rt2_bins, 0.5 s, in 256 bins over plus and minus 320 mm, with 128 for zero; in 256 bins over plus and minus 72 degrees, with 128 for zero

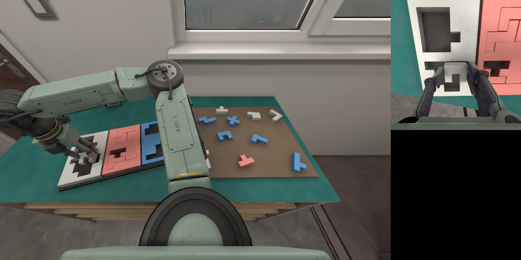R 485 429 69, 8 0 -100, 26 -96 2, 49. Base. Head 0 50. Camera 233 0 517, 64 0 -77, 0 -100 0

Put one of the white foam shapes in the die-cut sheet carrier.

0 128 128 125 126 134 128 152 128 128 128 128 128
